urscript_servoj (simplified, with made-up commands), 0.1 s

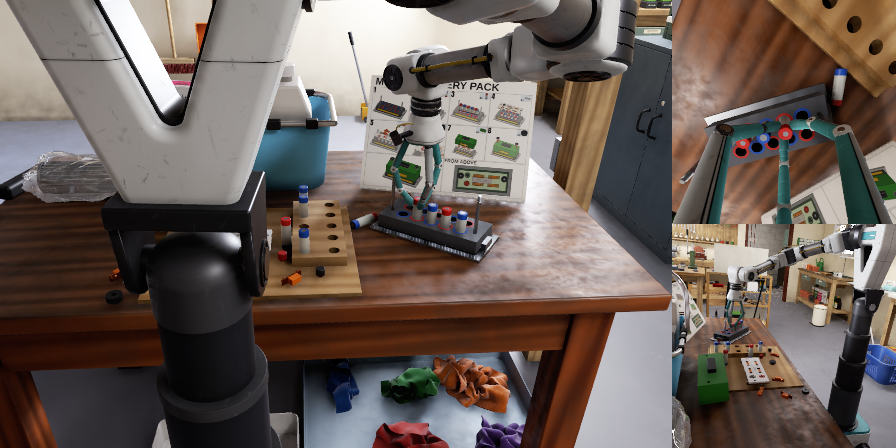R joints 64 46 -87 87 70 -72 32, 611 -305 81, 4 -1 -100, 98 20 4, 15, tips 0 -11 199, 12 8 199, -13 8 199. Torso joints 480. Base. Camera -447 -154 596, 88 2 -47, 3 -100 0
servoj([1.1140, 0.8026, -1.5114, 1.5140, 1.2193, -1.2646, 0.5593])
rq_move(234)
set_thumb([0.000, -0.011, 0.199])
set_index([0.012, 0.008, 0.199])
set_middle([-0.013, 0.008, 0.199])
set_torso([0.480])
set_base([0.000, 0.000, 0.0000])

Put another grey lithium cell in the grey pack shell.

servoj([1.1051, 0.7993, -1.5135, 1.5077, 1.2128, -1.2544, 0.5596])
rq_move(238)
set_thumb([0.000, 0.006, 0.193])
set_index([-0.013, -0.005, 0.187])
set_middle([0.013, -0.008, 0.187])
